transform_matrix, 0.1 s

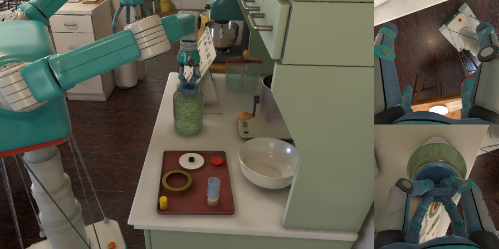R 551 -114 1063, 0 0 -100, -42 91 0, 17, tips 0 -15 122, 15 0 122, 0 15 122, -15 0 122. L 421 91 1231, 0 0 -100, 0 -100 0, 126, tips 0 73 123, 73 0 123, 0 -73 123, -73 0 123. Base. Camera 116 -1025 1530, 36 76 -54, 91 -43 0
right matrix: -0.909 -0.417 -0.002 0.551 -0.417 0.909 -0.004 -0.114 0.003 -0.003 -1.000 1.063; gripper: 0.017; thumb: 0.000 -0.015 0.122; index: 0.015 0.000 0.122; middle: 0.000 0.015 0.122; ring: -0.015 0.000 0.122
left matrix: 1.000 0.001 -0.003 0.421 0.001 -1.000 0.000 0.091 -0.003 0.000 -1.000 1.231; gripper: 0.126; thumb: 0.000 0.073 0.123; index: 0.073 0.000 0.123; middle: 0.000 -0.073 0.123; ring: -0.073 0.000 0.123
base: 0.000 0.000 0.000

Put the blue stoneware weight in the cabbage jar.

right matrix: -0.909 -0.416 -0.001 0.551 -0.416 0.909 -0.003 -0.114 0.002 -0.003 -1.000 1.048; gripper: 0.002; thumb: 0.000 0.000 0.113; index: -0.007 -0.001 0.108; middle: 0.000 -0.007 0.108; ring: 0.007 -0.001 0.108
left matrix: 1.000 0.001 -0.001 0.420 0.001 -1.000 0.000 0.091 -0.001 0.000 -1.000 1.231
